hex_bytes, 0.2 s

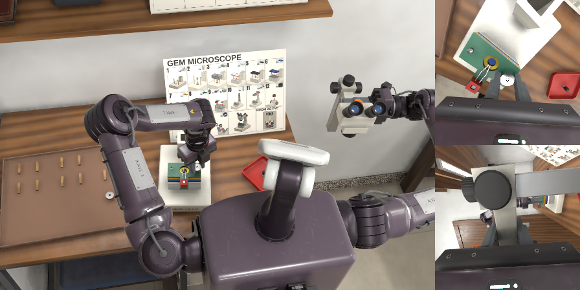R 416 1060 928, -100 0 -2, 0 100 0, 30. L -7 1265 843, 1 100 0, 81 -1 58, 24. Base. Camera 1404, 4 81 59, 100 -4 0

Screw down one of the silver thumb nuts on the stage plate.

800800800800800800FFF8018018008117EF49DA48800800800
